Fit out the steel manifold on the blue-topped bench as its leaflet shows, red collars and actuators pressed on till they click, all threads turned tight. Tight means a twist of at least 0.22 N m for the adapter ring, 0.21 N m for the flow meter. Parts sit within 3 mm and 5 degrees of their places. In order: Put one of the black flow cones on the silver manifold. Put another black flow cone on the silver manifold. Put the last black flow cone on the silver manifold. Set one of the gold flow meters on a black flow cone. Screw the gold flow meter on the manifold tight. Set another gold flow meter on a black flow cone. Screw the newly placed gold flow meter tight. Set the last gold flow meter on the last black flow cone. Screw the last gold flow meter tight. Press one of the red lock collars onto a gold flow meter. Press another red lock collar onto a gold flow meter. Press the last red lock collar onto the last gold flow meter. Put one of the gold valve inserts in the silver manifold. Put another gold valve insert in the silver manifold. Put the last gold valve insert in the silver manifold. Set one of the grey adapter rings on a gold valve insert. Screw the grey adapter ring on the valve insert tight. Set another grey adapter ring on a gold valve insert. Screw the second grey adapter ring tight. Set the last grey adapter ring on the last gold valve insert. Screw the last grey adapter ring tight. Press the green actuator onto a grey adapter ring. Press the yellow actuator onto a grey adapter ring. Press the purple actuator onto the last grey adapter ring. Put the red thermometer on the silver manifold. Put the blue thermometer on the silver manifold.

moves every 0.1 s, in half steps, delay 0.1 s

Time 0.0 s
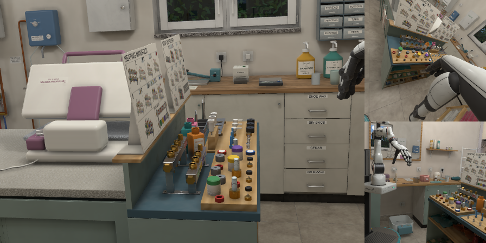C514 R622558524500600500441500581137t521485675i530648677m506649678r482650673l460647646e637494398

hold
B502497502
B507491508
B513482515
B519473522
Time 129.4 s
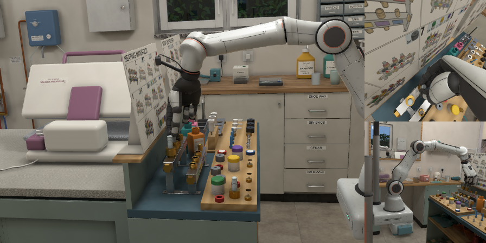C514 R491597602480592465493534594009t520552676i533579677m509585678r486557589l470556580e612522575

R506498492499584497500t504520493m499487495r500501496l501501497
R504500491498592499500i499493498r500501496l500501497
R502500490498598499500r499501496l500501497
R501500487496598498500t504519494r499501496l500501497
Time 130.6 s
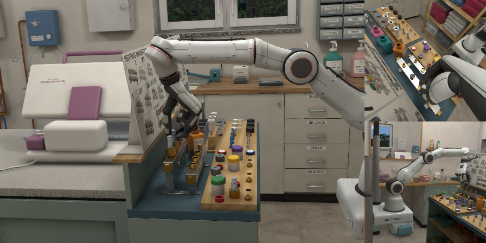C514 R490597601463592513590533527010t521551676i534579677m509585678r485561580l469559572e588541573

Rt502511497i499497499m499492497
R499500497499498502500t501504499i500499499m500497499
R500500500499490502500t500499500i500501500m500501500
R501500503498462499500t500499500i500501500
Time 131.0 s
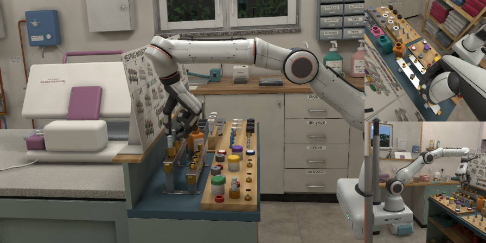C514 R490597601462592512590533528011t521551676i534580677m509585678r485561580l469559572e589540572

R501500507498428499500t500498500i500502500m500502500
R502496510499408502500
R502494510499400502500
R502494510499400502500
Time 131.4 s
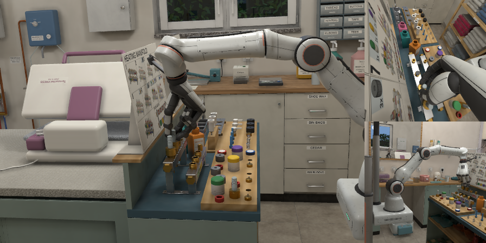C514 R490597601462592493568533565014t521549676i534582677m509587679r485561580l469559572e598531572

R501494509499406502500
R499494508501412503500i500501500m500499500r501499502l500499502
R498496506501420503500i500502500l499499502
R498496504501426503500t500499500r501499502l499500504
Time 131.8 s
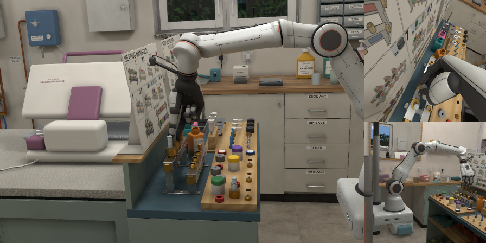C514 R490597601477592468509534594015t521549676i534582677m509587678r485561580l469559573e610523575

R498496506499432502500m500499499r501496505l500500504
R496496505498434504500r500496505
R495496502500442504500r499497504l501500502
R499496502501464503500i500501500m500499500r499499503l502498504
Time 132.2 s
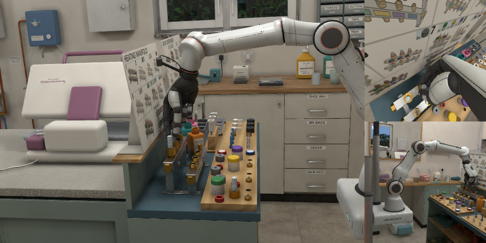C514 R490597602498592460455535582016t521548676i534584677m509586678r487556586l468558578e612522579

Rr500500503l502498504
Rr500500503l500499503
Ri500501501r500500503l500500502
Rt500502500i500499501m500497500r500501504l501499503
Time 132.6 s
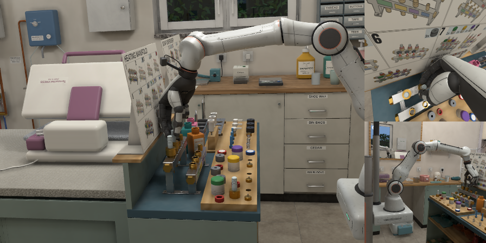C514 R490597602502592460446535577016t521548676i534585677m509586678r486556590l469557582e612522579

Rt500504500i500496500m500495500
R503498499500506500500i500495500m500499500
R505498498500528500500t501504499i499497499m500497498
R508498497500550500500t502515495i498494498m500492496r500501497l500500497
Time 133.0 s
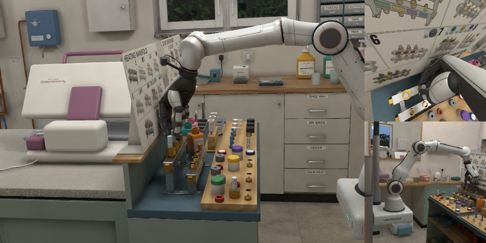C514 R490597602500592460450534580013t521549677i534581678m509585679r486557593l470556584e613522578

R508498497500562500500t503523491i498491496m499487494r500500496
R506498496500566500500t503521493i498492497m499488495r500500496l501500496
R506498496500570500500i499492497m499487494r500500496l501501496
R507498494499576497500m499486494r499500496
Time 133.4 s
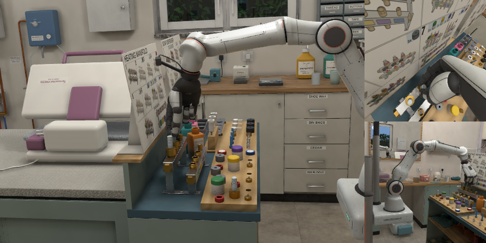C514 R491597602480592465492534594009t519552676i533579677m509585678r486557589l470556581e613521575

R508500492499584497500i499494498r499500496l501501497
R506500492498594499500t505519494m499487495r500501496l500501497
R504500491496598498500t504518494r500501496l500501497
R502500490496600498500i499495498r500501496l500501497
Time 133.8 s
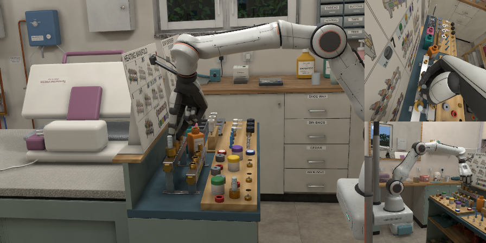C514 R491597601463592486552533579009t520552676i533579677m508585678r486557584l470557576e603527572

R499500491496596498500t504517494m500488495r499501497l500501497
R499500493498584499500i499496498m500489495r499502498
R500500496497550501500t504516495r500502498l500501498
Rt504515495i499496499r500502499
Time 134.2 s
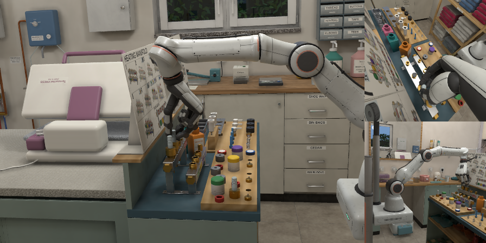C514 R490597601463592512590532530009t520552676i534579677m509585678r486559581l469559573e588541572

Rt503513496i499497499m499489496r500502499
R500500500497500501500t503512496m499490496
Rt504514496i499497499
Rt504516495i499496499m500489496
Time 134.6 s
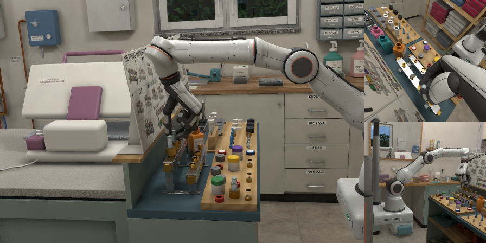C514 R491597601463592512590533527010t520551676i533579677m509585678r486561580l469559572e588541573

Rt503513496m500491497
R500500500499498502500t501504499i500499500m500497499
R501500503499492502500t499499500i500501500m500501500
R502498505499460502500t500499500m500502500
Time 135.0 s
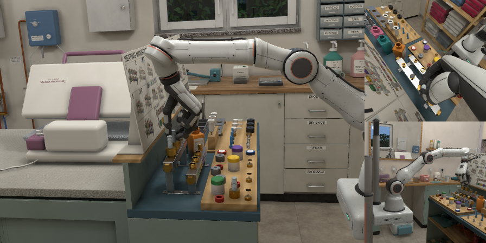C514 R491597601463592512590533528010t521551676i534579677m509585678r486561580l469559572e588541573

R501498507499428502500t500499500i500501500m500502500
R503496508499408502500
R502496510499400502500
R501494509499400502500i500500499m500499500
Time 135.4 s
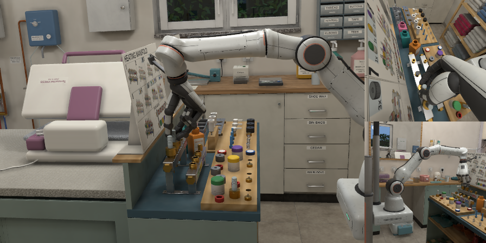C514 R490597601462592493568534565014t520549676i534581677m509587678r486561580l469559572e599530573

R499494508502402501500
R500494506501412503500
R498494506501422503500
R496494505501428503500
